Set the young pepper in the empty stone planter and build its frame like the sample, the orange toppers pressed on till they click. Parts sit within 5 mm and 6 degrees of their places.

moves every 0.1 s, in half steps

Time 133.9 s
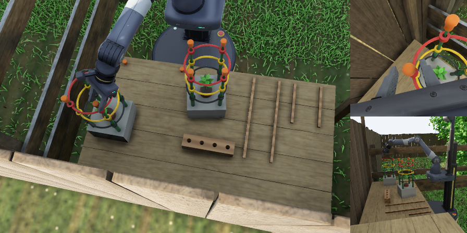C571 R407755339456579457430500571044e466701443

R505486507
R512460512
R516444534498506501500
R516444565496516500500
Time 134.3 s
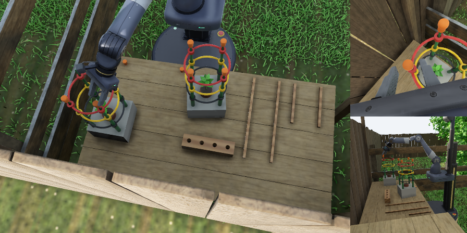C571 R410747344455579458432501574044e468698446

R512460590496522500500
R505482606499524498500
R499500613501526497500
R498512616502526499500
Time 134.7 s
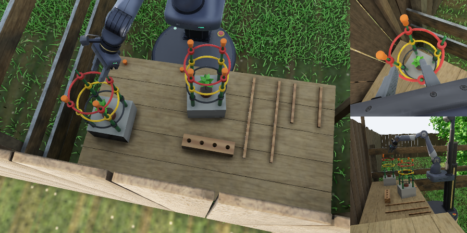C571 R410744366449578465447503585044e474687462

R498528609504526500500
R497544607504526500500
R496558595504522500500
R497570586505520502500
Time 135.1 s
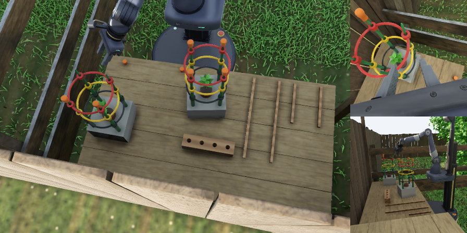C571 R410755388443579477462500593044e478682474

R496582575505518502500
R495588567504518500500
R495592565504516500500
R495592561503514501500
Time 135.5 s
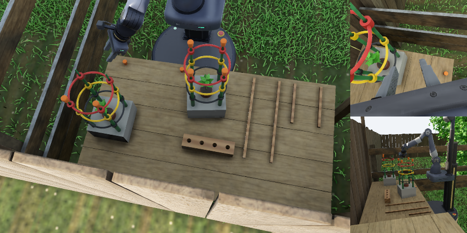C571 R408774403440579487474497597044e477682474

R497594560503514501500
R496594558503512501500
R498594557503512501500
R499594559501510502500
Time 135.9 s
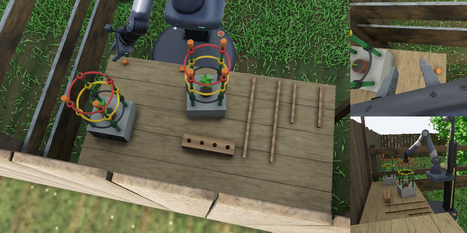C571 R408795415438578494483495598044e473684469

R498592557500510500500
R499594559500510500500
R498592557502508499500
R499592559501506497500
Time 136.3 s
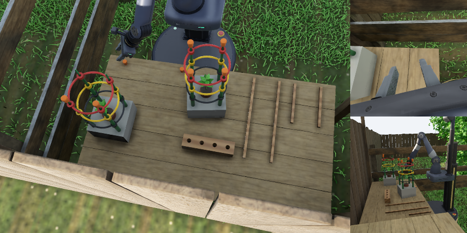C571 R407815428438579498489494599044e464690460

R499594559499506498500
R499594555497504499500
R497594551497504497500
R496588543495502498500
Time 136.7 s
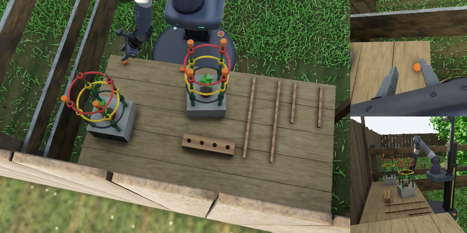C571 R406836440440580499493496600044e450703450

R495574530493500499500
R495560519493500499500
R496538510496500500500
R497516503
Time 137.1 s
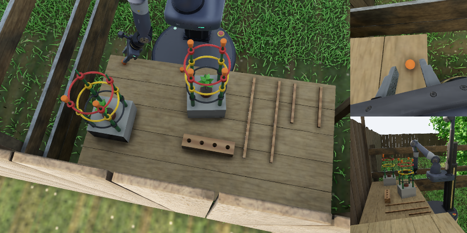C571 R406847443441580496493499600044e440715446

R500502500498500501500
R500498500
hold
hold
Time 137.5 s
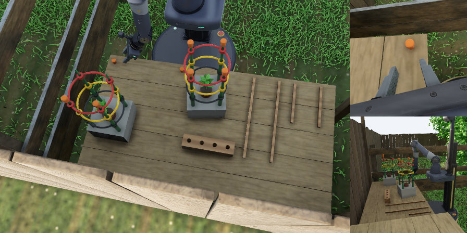C571 R405847443440580496493500600044e439715446

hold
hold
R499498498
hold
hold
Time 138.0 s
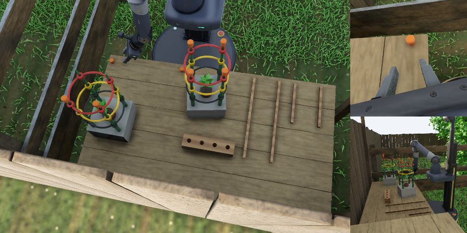C571 R405847443440580496493500600044e439715446

hold
R474502504
R446506510
R424508514
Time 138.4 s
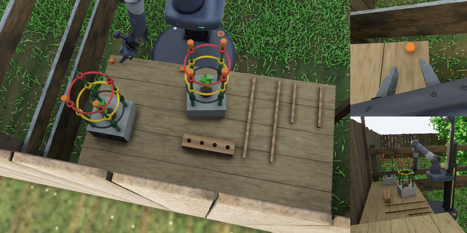C571 R398848444440580496493500600044e436716449

R417512515
R437530509502500499500
R461548505
R481546501
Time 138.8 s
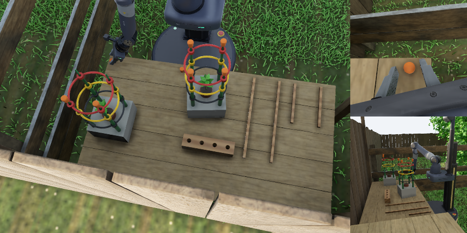C571 R385856446441581496493499600044e427722453

R489536500
R496518500
hold
hold
hold
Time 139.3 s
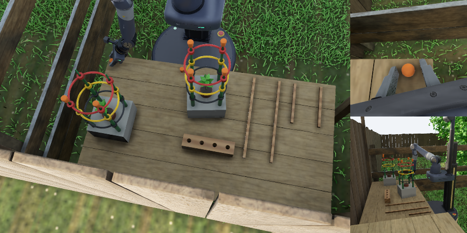C571 R384859446441580496493499600044e424727452

hold
R503500501
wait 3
R500500500500500500460
R500500500500500500460
R502498499500500500462
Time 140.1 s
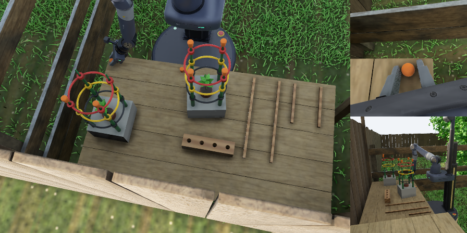C571 R384860446441580496493499600034e424728452

hold
hold
R501500502
R500484500
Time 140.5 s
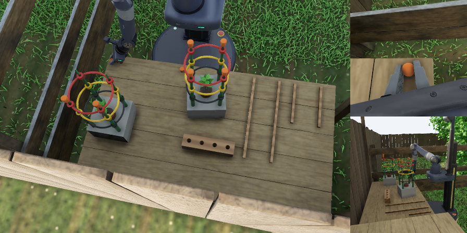C571 R385859446441580496493499600022e424727452

R500458496500504500500
R500432485500506500500
R499412472500506500500
R499404461500506500500
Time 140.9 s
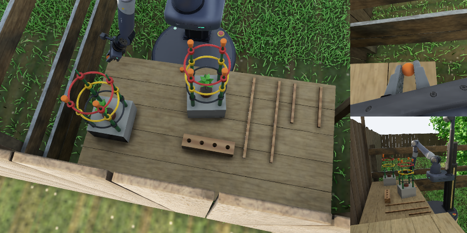C571 R384843441441580498497499600022e432716454

R499400451
R499400446498500501500
R500400444498496501500
R501400445
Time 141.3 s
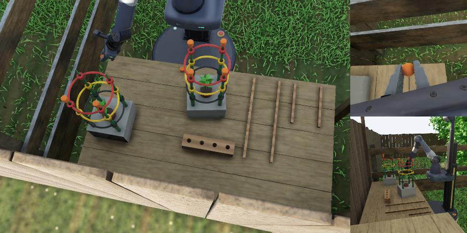C571 R384822429440580497496500600022e445701458

R503400445500494500500
R503402445500492500500
R501402445500490500500
R501402445500488500500
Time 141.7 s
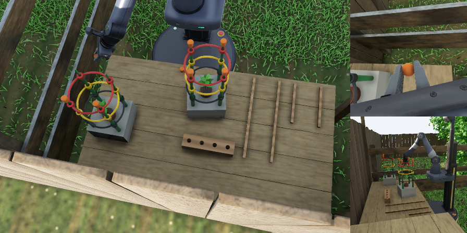C571 R385800417440580493490501599022e457692463

R502400447500488500500
R504400446500486500500
R504400446501486497500
R504400446502484499500
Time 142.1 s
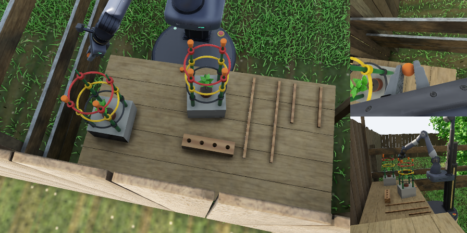C571 R385779405442580488480500598022e464687468

R504400446500482500500
R504400446498480501500
R504400442498478501500
R507410439498476501500
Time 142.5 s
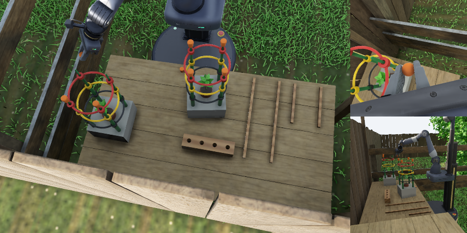C571 R387757392444580478465501594022e468685470

R508418436498472501500
R506448441500474500500
R505482450500476500500
R503506466500484500500
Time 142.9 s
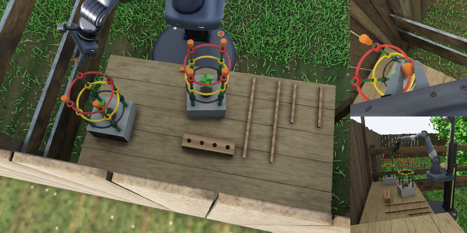C571 R388749380449580468448501586022e467686467

R501504487500492500500
hold
hold
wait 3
R499500503
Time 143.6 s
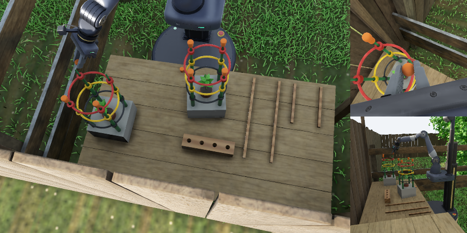C571 R388749379449580467447501584022e466687466

hold
hold
hold
R486500493
R472500484
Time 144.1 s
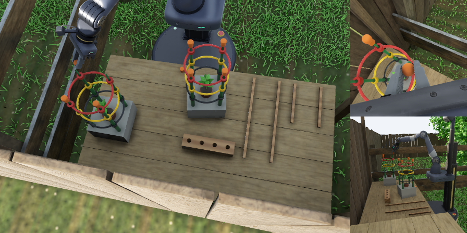C571 R386749378449580468447501585022e466687466

R472504484
R484504492
R495504498
R498506501
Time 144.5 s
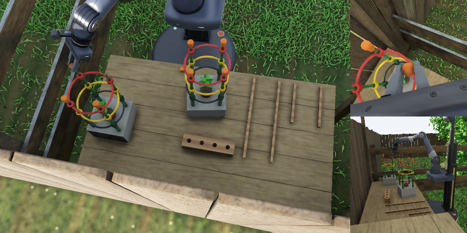C571 R383750376450580468447501585022e462690463

R501510502
R501512502
R501514502
R501516502
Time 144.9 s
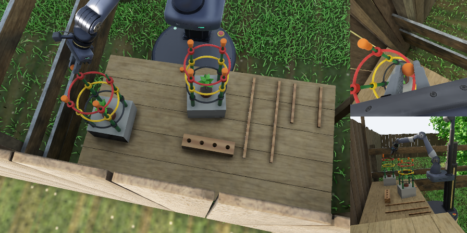C571 R383754376449580468447501585022e462690462

R501510502
R501502502
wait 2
R501506502
R501514502
